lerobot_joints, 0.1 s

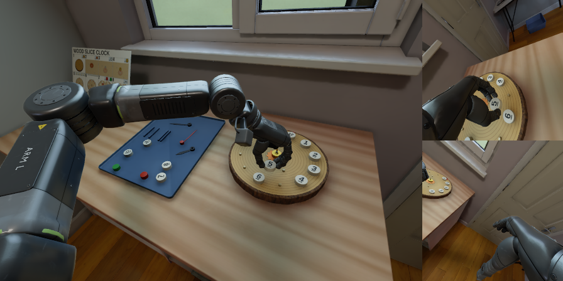R joints 169 81 -89 114 -72 115 -142, 300 -380 361, 0 0 -100, 100 0 0, 96, tips 15 -12 123, 21 106 124, 4 106 125, -13 107 122, -28 104 102. L joints 114 45 -99 104 99 -50 -1, 525 99 87, 0 0 -100, -52 86 0, 24, tips 15 -27 124, 24 -66 125, 6 -65 125, -10 -43 56, -22 -42 51. Torso joints 159. Base. Head 29 30. Camera 173 42 466, 64 41 -65, 47 -88 -10
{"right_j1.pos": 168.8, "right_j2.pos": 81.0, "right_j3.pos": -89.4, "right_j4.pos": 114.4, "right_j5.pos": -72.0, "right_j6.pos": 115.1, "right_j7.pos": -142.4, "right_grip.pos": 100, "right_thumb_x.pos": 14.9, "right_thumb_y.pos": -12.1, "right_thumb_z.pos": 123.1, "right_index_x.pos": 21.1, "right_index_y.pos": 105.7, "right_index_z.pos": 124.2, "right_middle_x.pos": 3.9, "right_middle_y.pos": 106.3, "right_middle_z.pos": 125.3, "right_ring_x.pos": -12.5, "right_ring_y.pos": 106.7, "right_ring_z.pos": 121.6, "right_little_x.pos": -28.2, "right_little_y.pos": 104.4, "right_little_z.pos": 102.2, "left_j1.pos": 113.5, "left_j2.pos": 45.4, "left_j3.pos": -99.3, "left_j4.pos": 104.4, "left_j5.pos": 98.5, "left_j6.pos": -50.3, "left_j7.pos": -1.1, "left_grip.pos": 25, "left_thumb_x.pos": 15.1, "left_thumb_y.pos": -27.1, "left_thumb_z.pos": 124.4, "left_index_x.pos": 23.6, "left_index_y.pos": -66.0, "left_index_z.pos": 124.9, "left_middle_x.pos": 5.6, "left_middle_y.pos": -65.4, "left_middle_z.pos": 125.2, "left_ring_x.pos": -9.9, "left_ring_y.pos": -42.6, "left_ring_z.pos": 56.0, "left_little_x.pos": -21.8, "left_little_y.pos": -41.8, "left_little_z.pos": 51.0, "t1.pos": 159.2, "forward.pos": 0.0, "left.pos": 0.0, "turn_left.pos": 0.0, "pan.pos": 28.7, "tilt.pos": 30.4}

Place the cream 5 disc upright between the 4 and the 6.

{"right_j1.pos": 168.8, "right_j2.pos": 81.0, "right_j3.pos": -89.4, "right_j4.pos": 114.4, "right_j5.pos": -72.0, "right_j6.pos": 115.1, "right_j7.pos": -142.3, "right_grip.pos": 100, "right_thumb_x.pos": 14.9, "right_thumb_y.pos": -12.0, "right_thumb_z.pos": 123.1, "right_index_x.pos": 21.1, "right_index_y.pos": 105.6, "right_index_z.pos": 124.3, "right_middle_x.pos": 3.9, "right_middle_y.pos": 106.3, "right_middle_z.pos": 125.3, "right_ring_x.pos": -12.6, "right_ring_y.pos": 106.7, "right_ring_z.pos": 121.6, "right_little_x.pos": -28.2, "right_little_y.pos": 104.3, "right_little_z.pos": 102.2, "left_j1.pos": 110.7, "left_j2.pos": 42.1, "left_j3.pos": -98.5, "left_j4.pos": 104.8, "left_j5.pos": 98.2, "left_j6.pos": -48.7, "left_j7.pos": -3.4, "left_grip.pos": 9, "left_thumb_x.pos": 16.2, "left_thumb_y.pos": -40.5, "left_thumb_z.pos": 120.7, "left_index_x.pos": 22.8, "left_index_y.pos": -60.3, "left_index_z.pos": 123.4, "left_middle_x.pos": 6.0, "left_middle_y.pos": -59.5, "left_middle_z.pos": 123.5, "left_ring_x.pos": -10.2, "left_ring_y.pos": -42.0, "left_ring_z.pos": 56.1, "left_little_x.pos": -21.3, "left_little_y.pos": -41.4, "left_little_z.pos": 51.0, "t1.pos": 159.2, "forward.pos": 0.0, "left.pos": 0.0, "turn_left.pos": 0.0, "pan.pos": 28.6, "tilt.pos": 30.4}
